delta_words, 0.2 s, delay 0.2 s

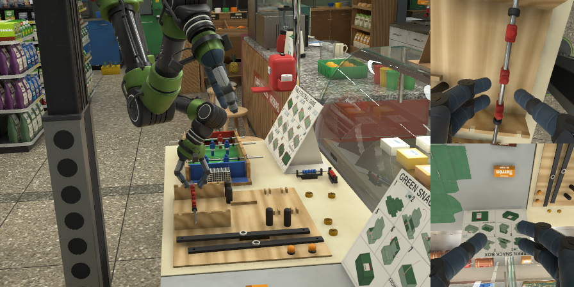R 21 254 1063, 34 94 5, -15 0 99, 36, tips 0 -27 145, 12 26 147, -12 26 147. L -96 651 1608, 0 100 1, -99 1 -12, 27, tips 0 23 145, 12 -21 147, -12 -21 147. Base. Camera 1559, -1 31 95, 100 4 0

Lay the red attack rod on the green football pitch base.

R up 1 away 1 close 1t500500500i500500501m500500500 L left 1 down 8 near 8 cw 3 close 1t500500499i500500500m500500499 B500500500
